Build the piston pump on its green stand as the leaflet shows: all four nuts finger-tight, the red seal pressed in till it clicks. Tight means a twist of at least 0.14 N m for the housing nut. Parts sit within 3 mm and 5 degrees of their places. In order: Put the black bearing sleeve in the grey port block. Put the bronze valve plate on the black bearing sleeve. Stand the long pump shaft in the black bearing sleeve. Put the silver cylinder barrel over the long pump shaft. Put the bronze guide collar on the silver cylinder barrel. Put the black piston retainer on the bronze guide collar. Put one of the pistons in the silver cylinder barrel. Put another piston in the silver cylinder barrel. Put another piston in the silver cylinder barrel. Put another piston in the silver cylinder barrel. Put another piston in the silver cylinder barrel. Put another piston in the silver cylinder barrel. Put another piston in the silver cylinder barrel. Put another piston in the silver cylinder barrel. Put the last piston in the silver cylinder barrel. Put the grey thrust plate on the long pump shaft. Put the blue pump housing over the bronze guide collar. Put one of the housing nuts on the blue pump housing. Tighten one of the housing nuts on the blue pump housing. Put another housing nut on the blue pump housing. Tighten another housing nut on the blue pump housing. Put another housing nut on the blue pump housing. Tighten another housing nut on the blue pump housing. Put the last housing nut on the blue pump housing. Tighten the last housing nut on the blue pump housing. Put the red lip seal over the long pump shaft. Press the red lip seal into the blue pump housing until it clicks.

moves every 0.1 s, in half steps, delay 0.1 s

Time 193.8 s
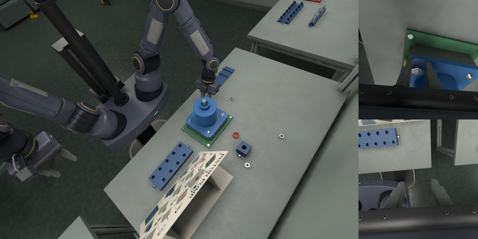C557 R389615289500600500434500425050e331562342 L495696392481594471583500445024e475570419

L468500465
L482500468
L509498490
L524498515
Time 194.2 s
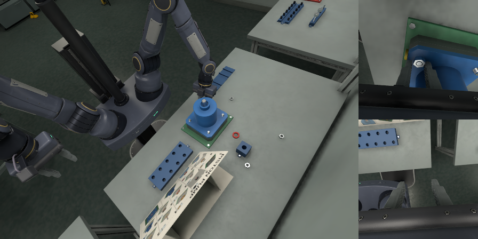C557 R389615289500600500434500425050e331562342 L492696387481594472583500445024e474569417

L529498532
L515498531
L493498517
L475500490
